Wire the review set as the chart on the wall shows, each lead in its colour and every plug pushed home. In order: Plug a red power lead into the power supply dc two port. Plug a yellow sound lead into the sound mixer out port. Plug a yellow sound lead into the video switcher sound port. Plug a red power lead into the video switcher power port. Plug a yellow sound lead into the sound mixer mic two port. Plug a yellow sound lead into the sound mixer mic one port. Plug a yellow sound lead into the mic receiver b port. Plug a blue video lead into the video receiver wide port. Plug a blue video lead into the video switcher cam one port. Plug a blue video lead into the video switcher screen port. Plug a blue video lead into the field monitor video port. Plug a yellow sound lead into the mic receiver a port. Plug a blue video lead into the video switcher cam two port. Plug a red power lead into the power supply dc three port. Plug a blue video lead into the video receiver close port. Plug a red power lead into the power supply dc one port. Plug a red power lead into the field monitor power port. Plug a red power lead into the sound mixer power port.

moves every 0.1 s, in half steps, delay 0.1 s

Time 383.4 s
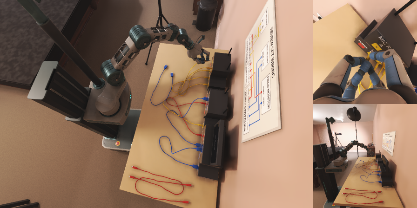C567 R563742431560579487478500402003t500490657i531500658m500512659r508500643e465661414

R511498499498510499500
R513500498498510499500
R511500499501508498500
R505500497
hold
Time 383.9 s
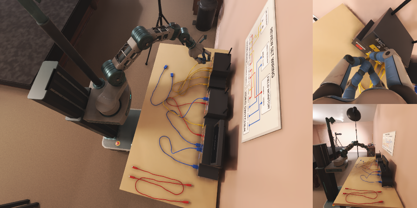C567 R565741431559579482472500404003t500490657i531500658m500512659r508500643e467665416

hold
hold
R502498499
R506498500499500502500
R509498498
R507498498
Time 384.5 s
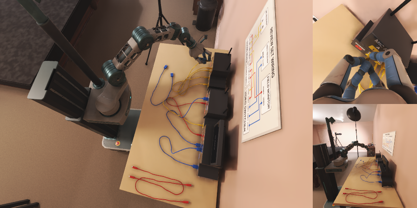C567 R567741430559579482472499404003t500490657i531500658m500512659r508500643e468665416

R504500499
R506500500
hold
Rt500500501
Ri499500500
